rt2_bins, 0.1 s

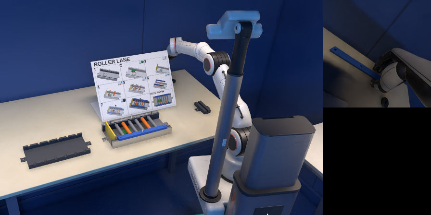R 862 206 23, 2 0 -100, 95 30 1, 35, tips 21 38 176, 34 94 178, 9 94 178, -14 57 93, -31 55 85. Base. Camera -1006 612 1054, 81 -19 -55, -18 -98 7

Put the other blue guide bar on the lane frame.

0 128 128 128 128 128 128 195 128 130 128 128 126 128 128 126 128 128 128 128 128 128 128 128 128 128
